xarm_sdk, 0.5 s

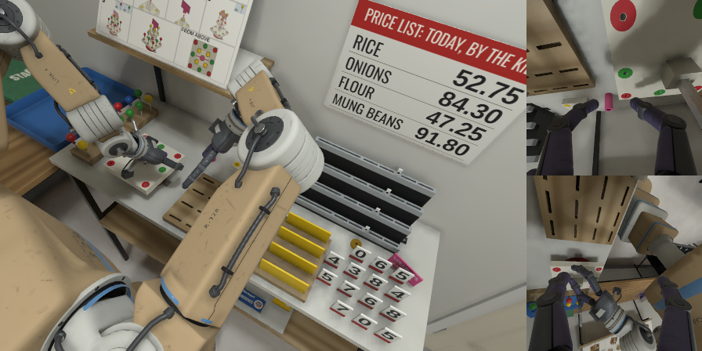R 392 -72 1062, -43 42 -80, -90 -31 31, 126, tips 0 -74 146, 0 74 147. L 437 65 958, 59 -5 -81, 12 99 2, 46, tips 0 32 146, 0 -31 147. Base. Camera 36 -380 1617, 59 23 -77, 48 -87 12
right.set_servo_cartesian([392.0, -71.9, 1061.7, 158.6, 30.7, -82.0])
right.set_gripper_position(850)
right.move_thumb(0.0, -74.4, 146.1)
right.move_index(0.0, 73.6, 146.7)
left.set_servo_cartesian([436.9, 65.1, 958.2, 178.7, 36.1, 172.4])
left.set_gripper_position(309)
left.move_thumb(0.0, 31.6, 146.1)
left.move_index(0.0, -30.8, 146.7)
base.move(0.0, 0.0, 0.0)

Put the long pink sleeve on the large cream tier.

right.set_servo_cartesian([391.8, -71.5, 1062.1, 158.6, 30.6, -82.0])
left.set_servo_cartesian([542.4, 38.9, 935.0, 180.0, 35.9, 165.5])
left.move_thumb(0.0, 31.1, 146.1)
left.move_index(0.0, -30.6, 146.7)
base.move(-0.1, 0.2, 0.0)
